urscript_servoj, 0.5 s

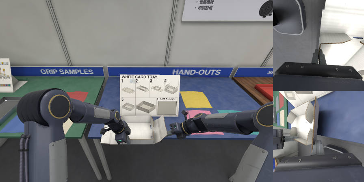R joints 20 37 6 103 32 39 -48, 496 -172 860, 20 64 -74, 17 -77 -62, 0. L joints -14 45 -4 101 6 34 96, 470 45 834, 0 -35 -94, 100 0 0, 2. Torso joints 484. Base. Camera 60 -1 1511, 80 0 -61, 0 -100 0
servoj([0.3476, 0.6499, 0.0995, 1.7938, 0.5619, 0.6765, -0.8463]) # right
rq_move(255) # right
servoj([-0.2372, 0.7841, -0.0712, 1.7597, 0.1009, 0.5974, 1.6733]) # left
rq_move(250) # left
set_torso([0.484])
set_base([0.000, 0.000, 0.0000])

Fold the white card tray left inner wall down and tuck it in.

servoj([0.3327, 0.6439, 0.1000, 1.7996, 0.5623, 0.6713, -0.8321]) # right
rq_move(220) # right
servoj([-0.2431, 0.7868, -0.0758, 1.7570, 0.0975, 0.6010, 1.6785]) # left
rq_move(255) # left
